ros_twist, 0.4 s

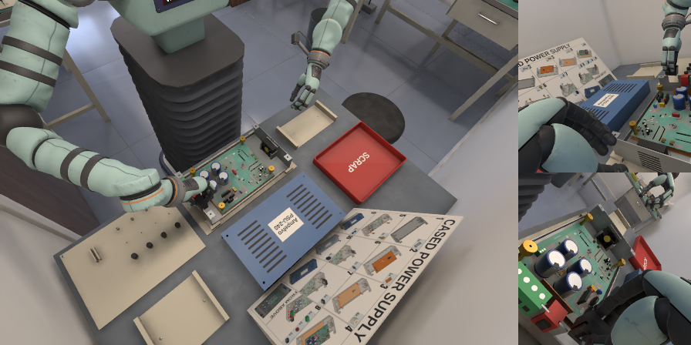R 438 -253 91, 13 1 -99, 5 100 2, 15, tips 14 24 104, 18 50 106, 3 52 105. L 381 125 152, -13 -49 -86, -83 53 -18, 20, tips 13 -23 104, 18 -56 105, 4 -55 106. Base. Camera 699 -352 731, -31 37 -88, 65 75 8

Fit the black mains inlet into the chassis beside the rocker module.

right_twist: {linear: {x: -0.001, y: 0.001, z: -0.019}, angular: {x: 0.00, y: 0.00, z: 0.02}}
right_gripper: {position: 0.001}
right_thumb: {thumb_x: 0.000, thumb_y: 0.000, thumb_z: 0.000}
right_index: {index_x: 0.000, index_y: 0.000, index_z: 0.000}
right_middle: {middle_x: 0.000, middle_y: 0.000, middle_z: 0.000}
left_twist: {linear: {x: 0.000, y: 0.000, z: 0.000}, angular: {x: 0.00, y: 0.00, z: 0.00}}
left_gripper: {position: 0.020}
left_thumb: {thumb_x: 0.000, thumb_y: 0.000, thumb_z: 0.000}
left_index: {index_x: 0.000, index_y: 0.000, index_z: 0.000}
left_middle: {middle_x: 0.000, middle_y: 0.000, middle_z: 0.000}
cmd_vel: {linear: {x: 0.000, y: 0.000}, angular: {z: 0.000}}
